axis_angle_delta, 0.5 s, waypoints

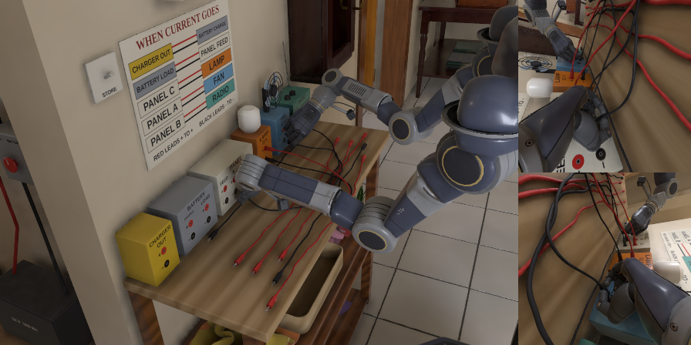R 645 -301 24, 59 4 -80, -7 100 0, 2, tips 19 35 106, 19 58 108, 6 46 63, -10 43 56, -22 42 51. L 644 7 14, 59 -3 -81, 5 100 0, 0, tips 16 -36 106, 19 -57 109, 7 -46 62, -10 -43 55, -22 -42 51. Base. Camera 61 919 757, 43 -74 -52, -88 -46 -7

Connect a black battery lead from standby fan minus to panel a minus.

right position: 0.5 -0.1 0.6; rotation: 0.01 -1.00 -0.02 2.3; gripper: 0.0; thumb: 0.2 1.9 -1.1; index: 0.3 -1.8 -1.3; middle: 0.0 0.0 0.0; ring: 0.0 0.1 -0.1; little: 0.0 0.0 0.0
left position: 0.5 0.2 1.4; rotation: -0.23 -0.90 0.37 1.5; thumb: 0.3 -1.4 -0.8; index: 0.2 1.5 -0.9; middle: 0.0 0.0 0.0; ring: 0.0 0.0 0.1; little: 0.0 0.0 0.0
base: 0.0 0.0 0.0
